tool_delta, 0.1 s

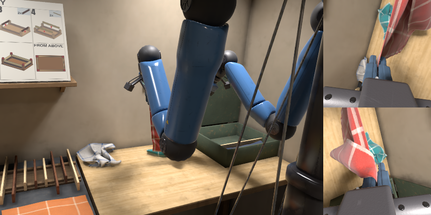R 145 263 1141, -53 80 29, -31 -50 81, 7. L -31 254 1044, 3 80 60, 47 52 -72, 6. Base. Camera 549, 1 26 97, 100 -5 0

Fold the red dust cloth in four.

R497500499503508503498 L497499500500500500494 B500500500
